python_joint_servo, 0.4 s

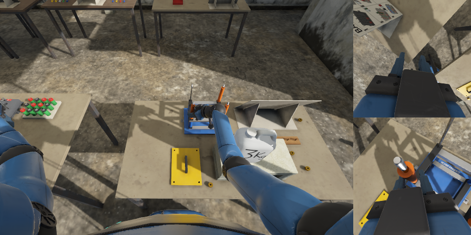R joints -1 27 58 35 -56 -56, 701 -96 194, 49 49 -72, 70 -71 0, 38. L joints 52 50 65 -5 -105 -27, 467 732 412, 5 19 -98, 45 -88 -15, 40. Torso joints 783. Base. Head 0 54. Camera 103 0 979, 58 0 -81, 0 -100 0
right.servo_j([-0.022, 0.471, 1.010, 0.615, -0.969, -0.980])
right.gripper.move(0.038)
left.servo_j([0.900, 0.881, 1.143, -0.083, -1.841, -0.467])
left.gripper.move(0.040)
torso.move(0.783)
base.move(0.000, 0.000, 0.000)
head.move(0.001, 0.948)

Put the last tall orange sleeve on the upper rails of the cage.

right.servo_j([-0.006, 0.429, 1.142, 0.585, -1.055, -0.932])
left.servo_j([0.901, 0.880, 1.146, -0.083, -1.843, -0.467])
